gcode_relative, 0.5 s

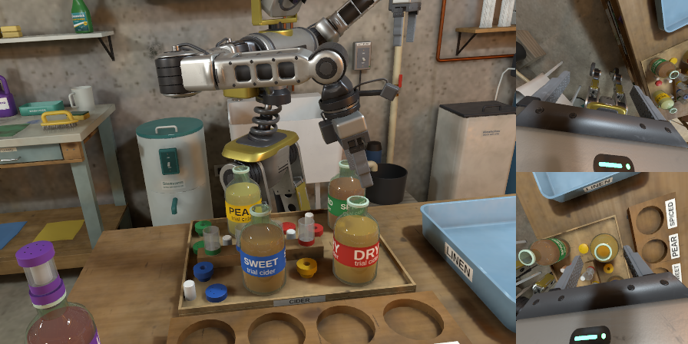R 470 -395 239, 23 18 -96, 60 -80 0, 74. L 382 128 427, 0 0 -100, 0 -100 0, 110. Base. Camera 717 -1050 529, -55 74 -38, 82 57 -5

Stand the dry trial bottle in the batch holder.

T1 G91 G1 X-2.7 Y0.0 Z-61.3 A0.0 B-0.2 C-0.2 S65.8
